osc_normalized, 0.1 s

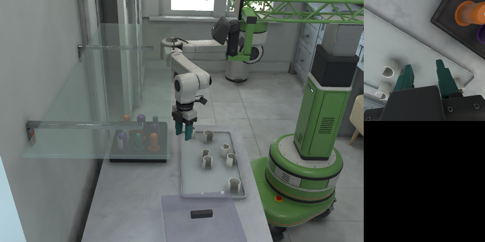R 638 409 131, 0 1 -100, 68 -73 0, 42. Base. Camera 678 1599 929, -2 -85 -53, -100 1 3

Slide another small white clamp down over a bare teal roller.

[-0.111, 0.017, -0.018, -0.005, 0.006, 0.121, 0.10, 0.000, 0.000, 0.000]
